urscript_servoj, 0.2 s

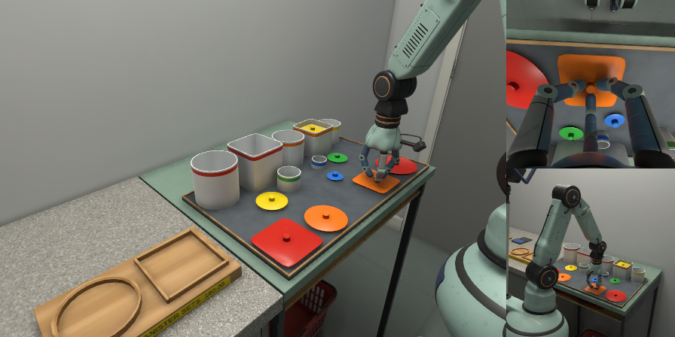R joints 17 9 134 4 29 -82, 312 -99 946, 1 -1 -100, 47 88 0, 20, tips 0 -18 146, 16 9 146, -16 9 147. Torso joints 284. Base. Camera -29 671 1393, 65 -59 -48, -68 -73 -3
servoj([0.2942, 0.1641, 2.3353, 0.0661, 0.5100, -1.4341])
rq_move(219)
set_thumb([0.000, -0.018, 0.146])
set_index([0.016, 0.009, 0.146])
set_middle([-0.016, 0.009, 0.147])
set_torso([0.284])
set_base([0.000, 0.000, 0.0000])

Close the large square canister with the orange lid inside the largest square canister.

rq_move(238)
set_thumb([0.000, -0.012, 0.146])
set_index([0.011, 0.007, 0.146])
set_middle([-0.010, 0.006, 0.147])
set_base([0.000, 0.000, -0.0001])
